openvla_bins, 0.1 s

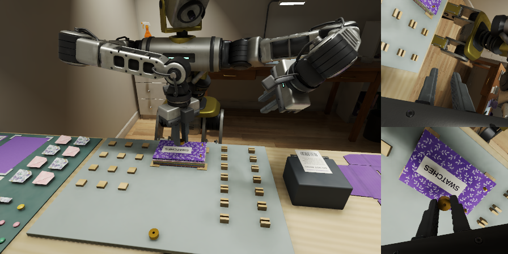R -29 38 653, 2 87 50, 76 -34 55, 20. L 199 -62 581, -26 31 91, -8 -95 30, 22. Base. Camera 445, -2 -87 -49

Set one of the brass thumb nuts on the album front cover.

141 123 135 128 115 120 22 128 128 128 128 128 128 52 128 128 128
